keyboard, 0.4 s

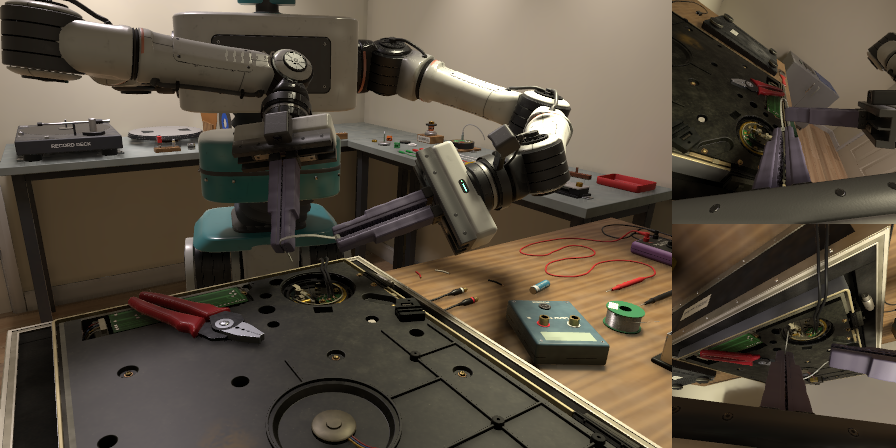R -60 207 546, 4 68 -73, 98 -16 -10, 1. L 14 207 558, -93 32 -17, -35 -71 61, 5. Base. Camera 401, 0 32 95, 100 -1 0

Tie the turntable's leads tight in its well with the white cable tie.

R> a1 f11 s4 i4 e22 l16 x1 L> a8 r2 s16 k1 q2 j2 x4
